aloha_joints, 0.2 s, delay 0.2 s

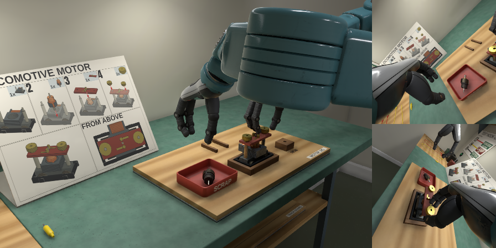R joints 107 29 -111 101 85 -37 17, 505 -30 114, 0 -1 -100, 52 85 -1, 33, tips 15 23 124, 24 71 125, 6 70 125. L joints 115 56 -110 113 66 -58 58, 536 232 171, 0 0 -100, -99 15 0, 42, tips 15 -18 124, 24 -75 125, 7 -75 125. Torso joints 295. Base. Camera 114 822 472, 57 -74 -36, -79 -61 1
[2.011, 0.972, -1.911, 1.977, 1.156, -1.018, 1.005, 0.44, 0.015, -0.018, 0.124, 0.024, -0.075, 0.125, 0.007, -0.075, 0.125, 1.871, 0.513, -1.930, 1.758, 1.485, -0.649, 0.290, 0.34, 0.015, 0.023, 0.124, 0.024, 0.071, 0.125, 0.006, 0.070, 0.125, 0.295, 0.000, 0.000, 0.000]

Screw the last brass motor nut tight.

[2.012, 0.973, -1.911, 1.977, 1.158, -1.018, 1.004, 0.44, 0.015, -0.019, 0.124, 0.024, -0.075, 0.125, 0.007, -0.076, 0.125, 1.579, 0.451, -1.520, 1.429, 1.901, -1.065, -0.799, 0.34, 0.015, 0.023, 0.124, 0.024, 0.070, 0.125, 0.006, 0.071, 0.125, 0.295, 0.000, 0.000, 0.000]
